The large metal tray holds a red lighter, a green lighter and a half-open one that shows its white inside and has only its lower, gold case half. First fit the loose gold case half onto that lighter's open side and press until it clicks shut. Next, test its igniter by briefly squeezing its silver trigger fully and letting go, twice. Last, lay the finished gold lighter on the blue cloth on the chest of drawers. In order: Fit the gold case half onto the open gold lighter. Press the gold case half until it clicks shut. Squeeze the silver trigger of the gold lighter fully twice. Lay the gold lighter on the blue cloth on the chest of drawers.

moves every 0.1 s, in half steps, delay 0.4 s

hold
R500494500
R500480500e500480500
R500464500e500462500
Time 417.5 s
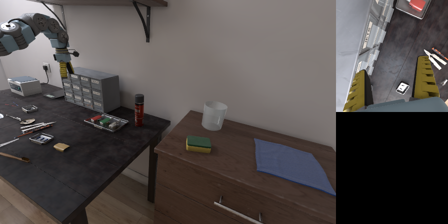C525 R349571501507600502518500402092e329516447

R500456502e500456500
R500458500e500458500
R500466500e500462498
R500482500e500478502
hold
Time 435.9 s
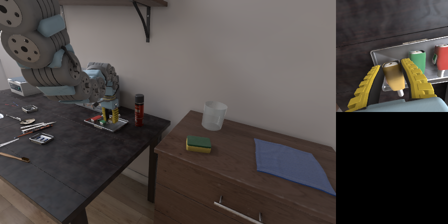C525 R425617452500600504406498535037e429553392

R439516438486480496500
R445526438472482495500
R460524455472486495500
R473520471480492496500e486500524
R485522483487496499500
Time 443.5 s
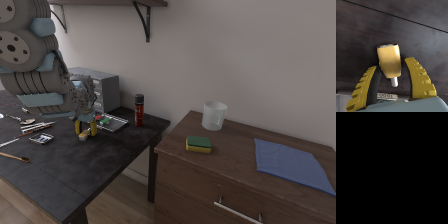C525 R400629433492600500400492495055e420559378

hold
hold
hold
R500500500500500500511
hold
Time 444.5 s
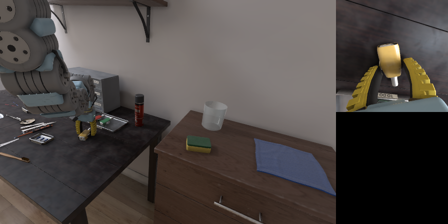C525 R400629433492600500400492495049e420559378

hold
hold
hold
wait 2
R500500500500500500507
R500500500500500500515
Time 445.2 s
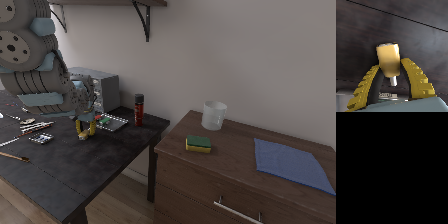C525 R400629433492600500400492495038e420559378

hold
hold
hold
R500500496507502499500e509502484
R499500491519506497500
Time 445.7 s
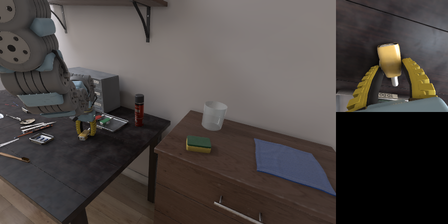C525 R400629433492600500400492495050e420559378

R499500482530508495500
R498496478539512495500
R499494476544514494500
R499498476545512497500
R500494480539510499500
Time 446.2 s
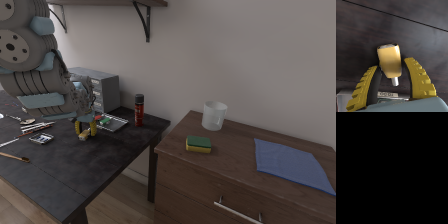C525 R400628432493600507400494496053e422559374

R501496483530508500500
R499498491520504500500
hold
hold
hold
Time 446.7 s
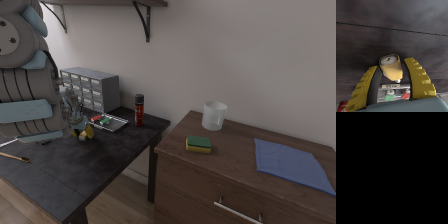C525 R399627426500591542400497506053e422563347

hold
R499498502500498500500
R498498504500496500475
R499500502500496500500
R500500500
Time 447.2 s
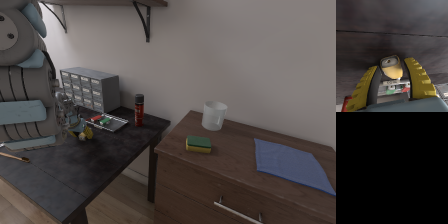C525 R399627425501587550400497508053e422564341

hold
hold
R500496500
R500486500500500500493
R504474502
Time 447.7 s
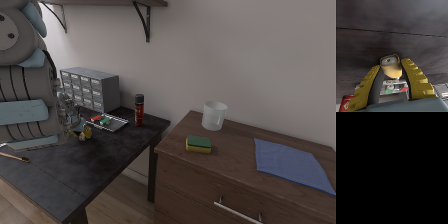C525 R399626426500587550400497505037e423564341

R508468501
R514464502
R518466503e521490502
R514482502
hold
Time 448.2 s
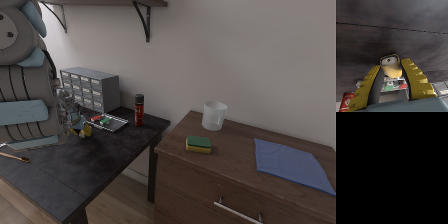C525 R400622425500587550400497505037e423563341

hold
hold
R528486505500510500500
R559472509498520499500
R580464511496526498500
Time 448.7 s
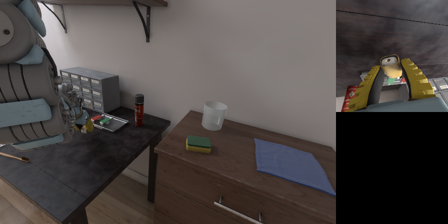C525 R403617426500587550400497505037e427561341

R590462512497532497500
R598460510497534497500
R598458510499534497500
R599460506500534496500
R599460502500534496500
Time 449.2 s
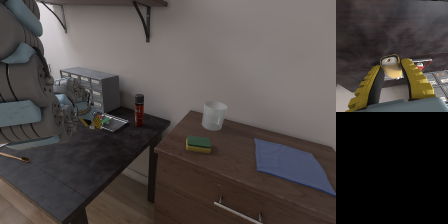C525 R416610428508588548402497521037e428559342

R598460498499534497500
R600460494499534497500e519488523
R600460489499534497500
R599462485499534497500
R598464482499532497500
